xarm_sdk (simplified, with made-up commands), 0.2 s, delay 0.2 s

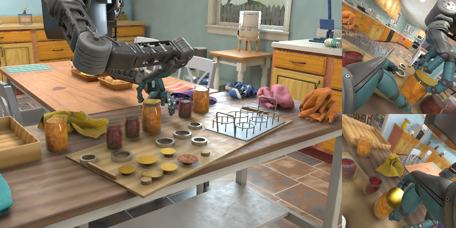R 335 -192 131, -3 0 -100, -96 27 3, 75, tips 15 1 125, 24 92 126, 6 91 125, -10 41 63. L 342 -126 85, -9 -89 -44, -99 11 -1, 95, tips 15 8 124, 21 -102 125, 4 -102 125, -13 -103 122. Base. Camera 607 -1502 496, -14 94 -30, 99 15 1
right.set_servo_cartesian([335.1, -192.3, 131.4, 178.4, -0.4, -105.7])
right.set_gripper_position(665)
right.move_thumb(14.8, 1.4, 124.8)
right.move_index(23.7, 91.6, 125.6)
right.move_middle(6.1, 91.4, 125.4)
right.move_ring(-9.9, 41.2, 62.7)
left.set_servo_cartesian([341.7, -125.9, 85.1, -178.4, -63.9, -97.7])
left.set_gripper_position(843)
left.move_thumb(15.0, 8.2, 124.2)
left.move_index(21.1, -102.0, 125.3)
left.move_middle(4.0, -102.0, 125.3)
left.move_ring(-12.5, -102.9, 121.6)
base.move(0.0, 0.0, 0.0)

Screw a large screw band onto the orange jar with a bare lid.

right.set_servo_cartesian([335.0, -192.8, 134.0, 178.4, -0.4, -105.7])
right.set_gripper_position(703)
right.move_thumb(14.8, -1.0, 124.7)
right.move_index(23.5, 94.7, 125.5)
right.move_middle(6.0, 94.9, 125.0)
right.move_ring(-9.9, 40.3, 65.8)
left.set_servo_cartesian([341.8, -125.8, 85.3, -178.4, -63.9, -97.7])
left.set_gripper_position(842)
left.move_thumb(15.1, 8.4, 124.7)
left.move_index(21.1, -101.5, 125.3)
